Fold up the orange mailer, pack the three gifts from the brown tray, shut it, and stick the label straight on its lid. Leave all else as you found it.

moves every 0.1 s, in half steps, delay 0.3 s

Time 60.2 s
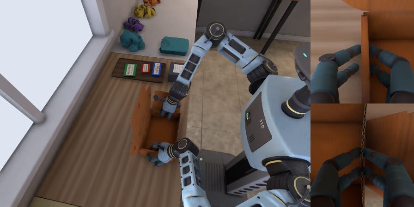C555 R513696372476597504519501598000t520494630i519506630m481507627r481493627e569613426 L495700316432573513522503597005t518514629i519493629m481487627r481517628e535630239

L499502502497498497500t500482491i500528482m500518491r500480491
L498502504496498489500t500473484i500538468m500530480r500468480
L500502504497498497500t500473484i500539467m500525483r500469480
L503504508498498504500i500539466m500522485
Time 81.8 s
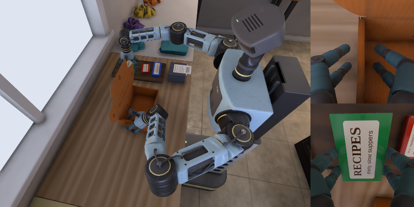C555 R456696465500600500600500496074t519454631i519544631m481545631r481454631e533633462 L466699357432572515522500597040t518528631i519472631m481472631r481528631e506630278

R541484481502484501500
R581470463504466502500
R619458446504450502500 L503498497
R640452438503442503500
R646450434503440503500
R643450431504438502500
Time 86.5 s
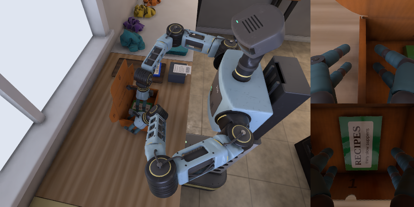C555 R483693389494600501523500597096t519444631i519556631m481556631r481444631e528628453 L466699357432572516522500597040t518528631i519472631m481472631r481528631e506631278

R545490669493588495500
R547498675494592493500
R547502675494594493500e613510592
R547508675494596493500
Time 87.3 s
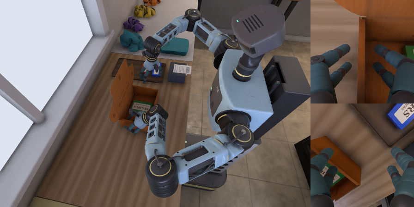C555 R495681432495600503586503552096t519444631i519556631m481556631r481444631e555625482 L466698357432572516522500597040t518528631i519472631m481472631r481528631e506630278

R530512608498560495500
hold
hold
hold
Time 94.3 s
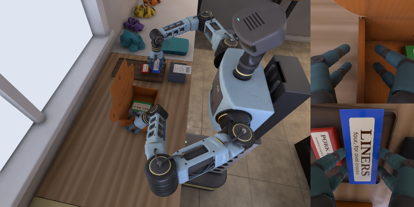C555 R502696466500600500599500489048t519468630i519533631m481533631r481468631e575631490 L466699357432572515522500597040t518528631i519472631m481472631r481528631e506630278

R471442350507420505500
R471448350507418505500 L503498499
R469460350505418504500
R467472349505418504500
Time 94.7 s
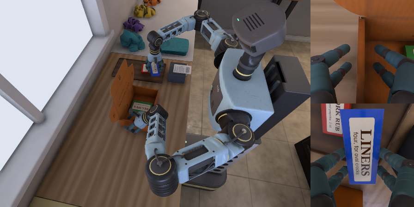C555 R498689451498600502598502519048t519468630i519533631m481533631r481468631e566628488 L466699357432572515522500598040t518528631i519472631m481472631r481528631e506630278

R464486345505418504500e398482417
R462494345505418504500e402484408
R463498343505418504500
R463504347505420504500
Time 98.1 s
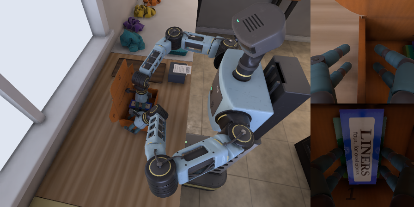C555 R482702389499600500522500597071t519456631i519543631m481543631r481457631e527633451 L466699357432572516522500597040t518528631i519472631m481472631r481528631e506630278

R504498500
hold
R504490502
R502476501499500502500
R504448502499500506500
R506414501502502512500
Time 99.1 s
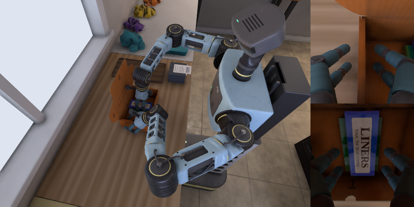C555 R482693390495600501523501597073t519455631i519544631m481545631r481456631e527630452 L466699357432572516522500597040t518528631i519472631m481472631r481528631e506630278

R539478643496564498500
R542492655495570496500
R541498659494574493500
R536504659494574493500
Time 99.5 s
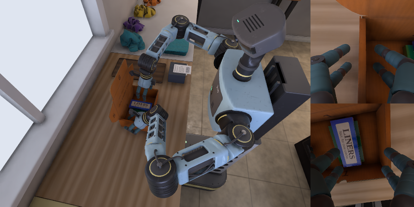C555 R486682401489599503541502591073t519455631i519544631m481545631r481456631e533623461 L466699357432572516522500597040t518528631i519472631m481472631r481528631e506630278

R525510659496576494500
R509518656496578494500
R488528654496580494500
R470540650494582493500e534518521
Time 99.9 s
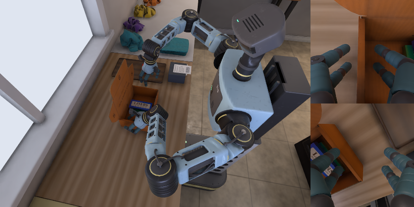C555 R492681426493600503572503569073t519455631i519544631m481545631r481456631e548624477 L466699357432572516522500597040t518528631i519472631m481472631r481528631e506630278

R456546649496584494500e514512508
R449550648496584494500
R455544624497570497500
R472528581499546497500
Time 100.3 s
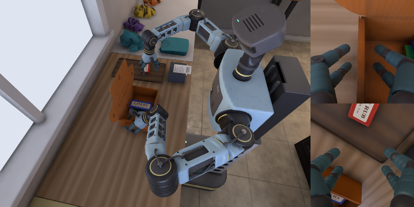C555 R490685450497600501595502532073t519455631i519544631m481545631r481456631e559627484 L467698357432572516522500597040t518528631i519472631m481472631r481528631e506630278

R487514540
hold
hold
hold
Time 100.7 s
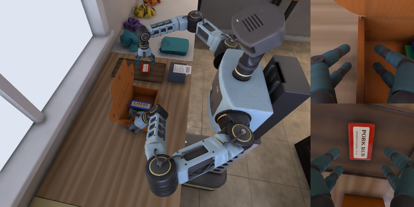C555 R484692468500600499600500498073t519455631i519544631m481545631r481456631e559629484 L466699357432572515522500597040t518528631i519472631m481472631r481528631e506630278

R499526497501502503500t500506500i500495500m500495500r500505500
R496550494501504503500
R496566494t500506500i500495500m500495500r500505500
R498562495t500505500i500495500m500495500r500505500
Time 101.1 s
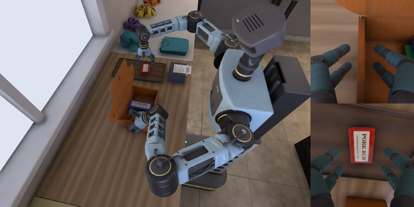C555 R483693469500600500600500495071t519457631i519544631m481544631r481456631e558629484 L466699357432572515522500597040t518528631i519472631m481472631r481528631e506630278

R501548498t500505500i500495500m500495500r500505500
R503534499t500505500i500495500m500495500r500505500
Rt500505500i500495500m500495500r500505500
Rt500505500i500495500m500495500r500505500
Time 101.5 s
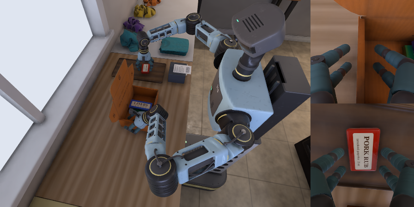C555 R482702468500600500600500494059t519463631i519538631m481538631r481462631e557632484 L466699357432572515522500597040t518528631i519472631m481472631r481528631e506630278

Rt500500501i500501500m500495500r500505500
Rt500503500i500495500
Rt500508499i500487498m500488498r500512498
Rt500514497i500479496m500480496r500519496
Rt500514497i500479495m500479495r500521495
hold
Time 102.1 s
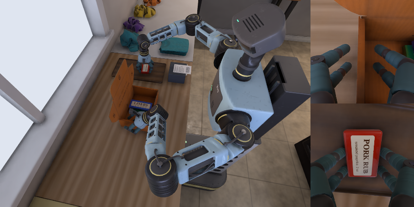C555 R483705468499600500600501494052t519467631i519535631m481534631r481466631e557633483 L466699357432572515522500597040t518528631i519472631m481472631r481528631e506630278

R501492498
R501480498
R501456498
R503438497
R503444497
hold
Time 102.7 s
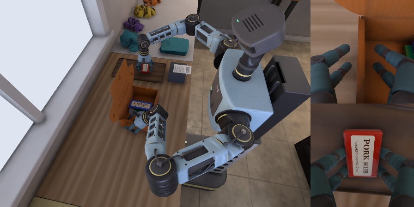C555 R482703468499600500600501494049t519468631i519534631m481533631r481467631e557633484 L466699357432572515522500597040t518528631i519472631m481472631r481528631e506630278

hold
hold
hold
hold
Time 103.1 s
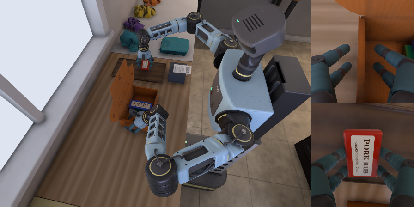C555 R483696468499600500600501494049t519468631i519534631m481533631r481467631e558631484 L467698357432572515522500597040t518528631i519472631m481472631r481528631e506630278

hold
hold
R502496496
hold
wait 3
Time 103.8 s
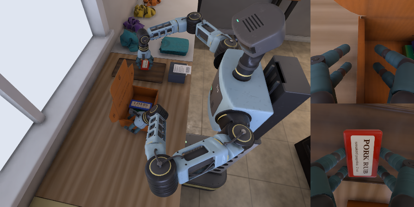C555 R483696468499600500600501494049t519468631i519534631m481533631r481467631e558631484 L466699357432572515522500597040t518528631i519472631m481472631r481528631e506630278

R519480456502476501500
R536460415506452502500
R552444379507430503500
R558438366507424503500e499474497
R551442361507420503500e483472488
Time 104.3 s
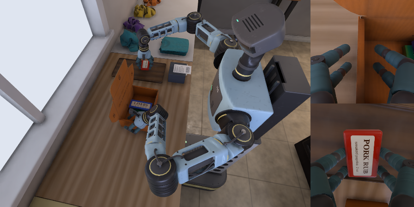C555 R483695465499600500600501499049t519468631i519534631m481533631r481467631e558630484 L466699357432572515522500597040t518528631i519472631m481472631r481528631e506630278

R539450358506422502500e467470479
R521464355506422502500
R504474349506424502500
R487486347506424502500
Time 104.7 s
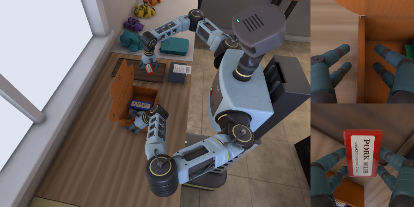C555 R492685442495600504590503543049t519468631i519534631m481533631r481467631e557626483 L467698357432572515522500597040t518528631i519472631m481472631r481528631e506630278

R476494344505426504500
R468498342503428503500
R465502343503430503500
R465512352504434502500
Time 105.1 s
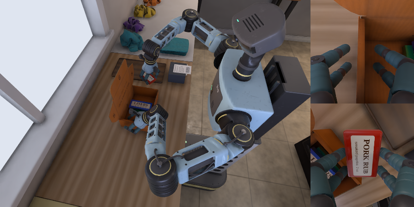C555 R491682422492600505569501572049t519468631i519534631m481533631r481467631e548623477 L466699357432572515522500597040t518528631i519472631m481472631r481528631e506630278

R469528369502440501500
R477558405500456496500
R484584445496474489500e468542447
R492586477495488487500e481542468
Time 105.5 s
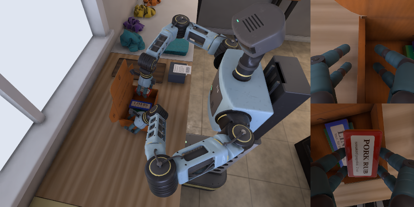C555 R484683396490599504534499594049t519468631i519534631m481533631r481467631e531624458 L466699357432572515522500598040t518528631i519472631m481472631r481528631e506630278

R496570494495496487500
R500542500
hold
hold
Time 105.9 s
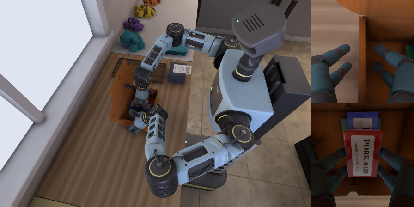C555 R482694389495600502523499597049t519468631i519534631m481533631r481467631e527628452 L466699357432572515522500597040t518528631i519472631m481472631r481528631e506630278

hold
hold
R502502501t500510498i500484497m500485497r500515497 L500504500498500499500t500495500i500505500m500505500r500495500
Rt500503499i500495499m500495499r500505499 L497510501496500500500
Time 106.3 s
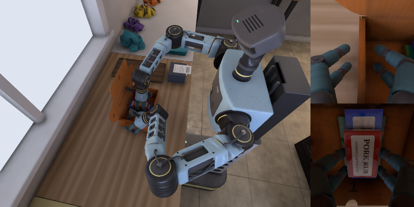C555 R482698389498600501522500597049t519468631i519534631m481533631r481468631e527631451 L467698357432572516522500597040t518528631i519472631m481472631r481528631e506630278

Rt500499500i500501500m500501500r500499500 L499512502t500495500i500505500m500505500r500495500
R502496501t500497500i500503500m500503500r500497500 L499512502495500502500t500495500i500505500m500505500r500495500
R502484501t500495500i500505500m500505500r500495500 L502508501496500500500t500495500i500505500m500505500r500495500
R504464502500500504500t500489500i500510500m500510500r500489500 Lt500495500i500505500m500505500r500495500
R506428507501500513500t500491500i500507500m500508500r500491500 Lt500495500i500505500m500505500r500495500
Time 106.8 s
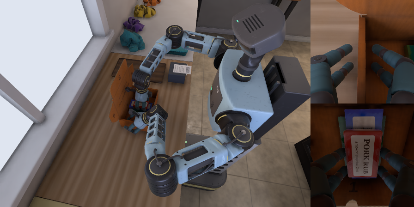C555 R482698389498600501523500597052t519467631i519535631m481534631r481467631e527631451 L466700357432572514522501597031t518523631i519476631m481477631r481524631e506631279

R512402518501498524500t500495500m500505500r500495500 Lt500495500i500505500m500505500r500495500
R521398553492496534500i500501500m500501500 Lt500495500i500505500m500505500r500495500
R530412591482496542500 Lt500495500i500505500m500505500r500495500
R537434621467500542500 Lt500495500i500505500m500505500r500495500
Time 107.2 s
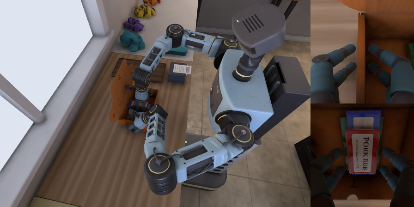C555 R482694389496600501523500597069t519458631i519543631m481542631r481458631e527629452 L466701357433573513522503597019t518517631i519482631m481482631r481518631e505631280

R537448631456508538500 Lt500499500i500505500m500505500r500495500
R529462621441524525500 Lt500501500i500501500m500505500r500501500
R519470604427540512500 Lt500488494i500518491m500518491r500484492
R507480586413556500500 Lt500476487i500534478m500533478r500467479
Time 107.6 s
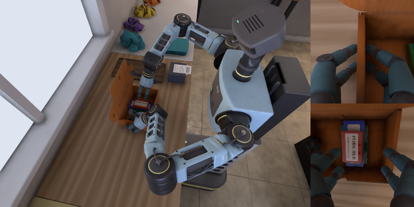C555 R485679399475597493520512597071t519457631i519543631m481543631r481457631e539623469 L466701357433573513523503597008t518511631i519487631m481488631r481513631e505631280

R501484574403566489500 Lt500469480i500542465m500542464r500458466
R498488566396572484500
R495488563393574480500 Lt500471481r500460467
R495490561393574480500 Lt500472481
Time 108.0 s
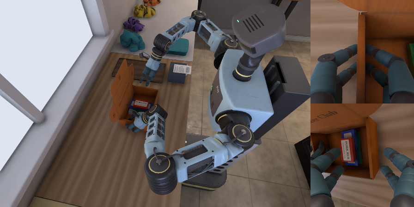C555 R489674416462586466533547582071t519457631i519543631m481543631r481457631e565630487 L466701357433573513522503597004t518509630i519490631m481491631r481510630e505631280

R494488560393574480500
R494488559393574480500
R495488557395574481500
R495492552405568483500
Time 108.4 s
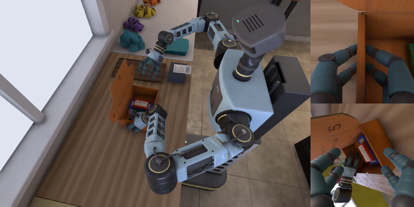C555 R488671425450562440561575526071t519457631i519544631m481543631r481457631e585634492 L466701357433573513523503597003t518509630i519490630m481491631r481509630e505631280

R496494546418560484500
R496496540426552486500
R496494535432548486500
R493494532434546487500
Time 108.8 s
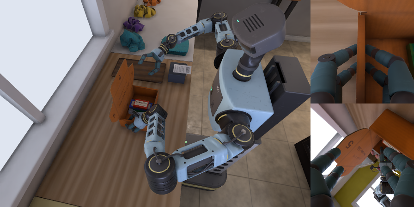C555 R487669434429531436565564459071t519457631i519544631m481543631r481457631e597634491 L466701357433573513523504597003t518509630i519490630m481491631r481509630e505631280

R491492531436544488500e511516496
R466490533444540489500e480508502 L503504499
R430484535456532490500e443498506 L503508499
R400480529472522494500e407488510 L503512499
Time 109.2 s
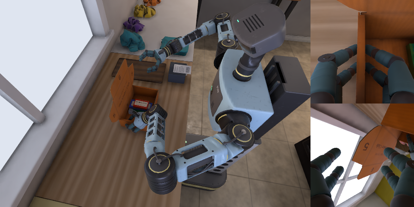C555 R485667440415514449553536423071t519457631i519544631m481543631r481457631e601635491 L466701357433573513523504597003t518509630i519490630m481491631r481509630e505631280

R387478519e389482505 L501516498
R389478505e390480498
R399480496e401482492 L501516498
R423484491e424486489
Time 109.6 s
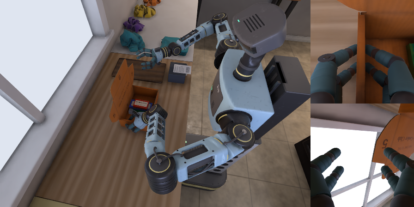C555 R477665446408507462538511408071t519457631i519544631m481543631r481457631e595636492 L466701357433573513522504597003t518509630i519490630m481491631r481509630e505631280

Re454492491
hold
hold
R498498499
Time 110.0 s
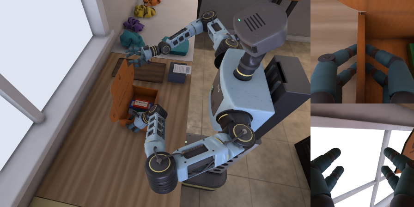C555 R461663446407506464536509407071t519457631i519544631m481543631r481457631e579633491 L466701357433573513522504597002t519509630i519490630m481491631r481509630e505631280

hold
hold
hold
R498500499
R496502498
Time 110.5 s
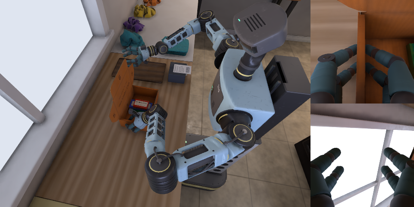C555 R458662446407506465536509407071t519457631i519544631m481543631r481457631e577632491 L466701357433573513522504597002t519509630i519490630m481491631r481509630e505631280

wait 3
L503508499
L503500497500500500500
L503498497
hold
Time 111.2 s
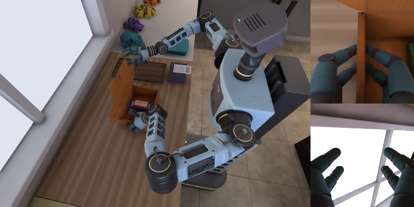C555 R458662446407506465536509407071t519457631i519544631m481543631r481457631e576632491 L466701357433573513522504597002t519509630i519490630m481491631r481509630e505631280

hold
hold
hold
R503498499
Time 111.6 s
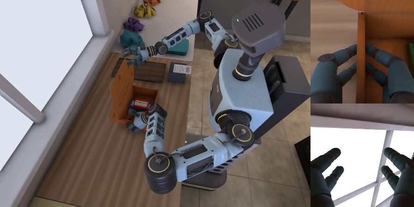C555 R458663446407506465536508407071t519457631i519544631m481543631r481457631e576632491 L466701357434574513523504597002t518509630i519490630m481491631r481509630e505630280

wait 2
B498503498
B494511490
B487522478
B481534467
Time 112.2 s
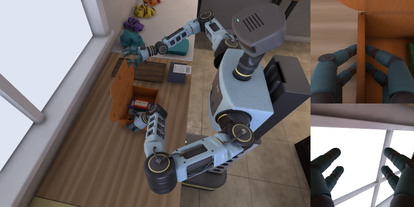C555 R458662446407506465536509407071t519457631i519544631m481543631r481457631e577632491 L466701357433574513522504597002t518509630i519490630m481491631r481509630e505631280

B476544458
B472553450
B470558445
B469559444
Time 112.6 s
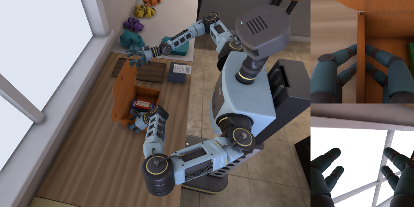C555 R465663446405506470531508405071t519457631i519544631m481543631r481457631e587632483 L469701356434574516527504596002t518508630i519490630m481491631r481510630e504630276

B470558445
B471554448
B474548453
B479539462
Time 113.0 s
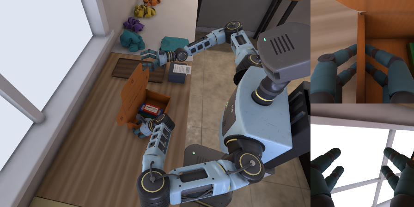C555 R486662438401506484516509402071t519457631i519544631m481543631r481457631e611632459 L477701350437573526541504591003t518508630i519490630m481491631r481509630e499631266

B485528473
B491516484
hold
hold
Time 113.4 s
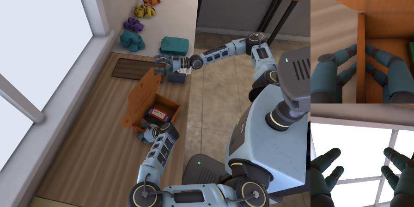C555 R504662430400506498503509400071t519457631i519544631m481543631r481457631e631632434 L483701344441573534553503585002t518509630i519490630m481491631r481509630e494631259

hold
hold
hold
hold
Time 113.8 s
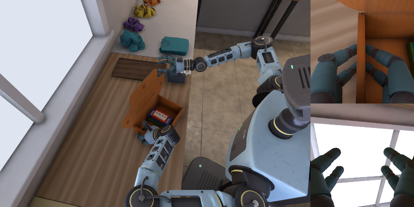C555 R507662429400506500500509400071t519457631i519544631m481543631r481457631e634632428 L483701343442574535556504583002t518509630i519490630m481491631r481509630e492631257

hold
hold
R503498497t500506500i500495500m500495500r500505500 L501504498501500503500
R508496492500498500500i500490500m500490500 L503508497505500504500
